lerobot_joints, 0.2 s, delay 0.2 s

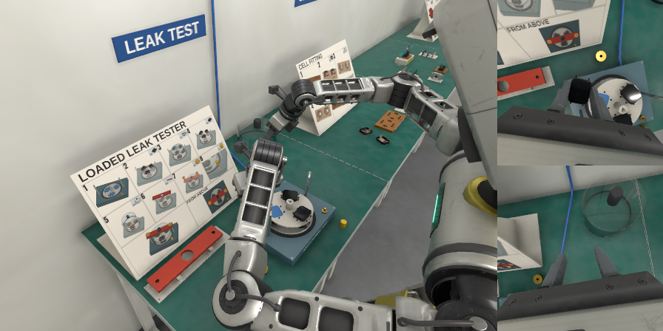R joints 89 54 -89 93 -112 71 47, 576 -297 140, 47 -6 -88, -8 -100 2, 52. L joints 69 12 -66 92 -123 92 34, 491 -31 122, 28 -20 -94, -58 -81 0, 37. Torso joints 376. Base. Camera 208 466 708, 39 -66 -64, -86 -52 1
{"right_j1.pos": 88.6, "right_j2.pos": 53.8, "right_j3.pos": -89.2, "right_j4.pos": 92.7, "right_j5.pos": -111.9, "right_j6.pos": 70.5, "right_j7.pos": 46.7, "right_grip.pos": 47, "left_j1.pos": 68.7, "left_j2.pos": 11.9, "left_j3.pos": -65.6, "left_j4.pos": 91.6, "left_j5.pos": -123.2, "left_j6.pos": 92.3, "left_j7.pos": 33.5, "left_grip.pos": 34, "t1.pos": 376.1, "forward.pos": 0.0, "left.pos": 0.0, "turn_left.pos": 0.0}

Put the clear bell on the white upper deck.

{"right_j1.pos": 88.6, "right_j2.pos": 46.9, "right_j3.pos": -87.6, "right_j4.pos": 69.3, "right_j5.pos": -114.2, "right_j6.pos": 66.6, "right_j7.pos": 43.4, "right_grip.pos": 47, "left_j1.pos": 68.5, "left_j2.pos": 7.8, "left_j3.pos": -67.4, "left_j4.pos": 98.9, "left_j5.pos": -123.3, "left_j6.pos": 96.5, "left_j7.pos": 41.3, "left_grip.pos": 0, "t1.pos": 376.0, "forward.pos": 0.1, "left.pos": 0.0, "turn_left.pos": 0.0}
